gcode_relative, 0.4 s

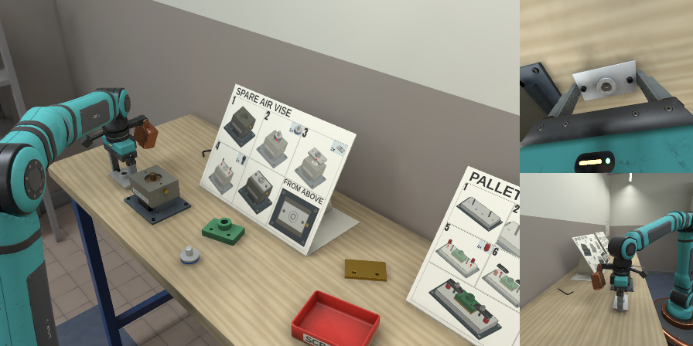R 570 426 898, 0 0 -100, 10 100 0, 99. Camera -73 -764 1678, 61 60 -52, 69 -72 -3

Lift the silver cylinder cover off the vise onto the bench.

G91 G1 X0.0 Y0.0 Z-1.0 A0.0 B0.0 C0.0 S89.5
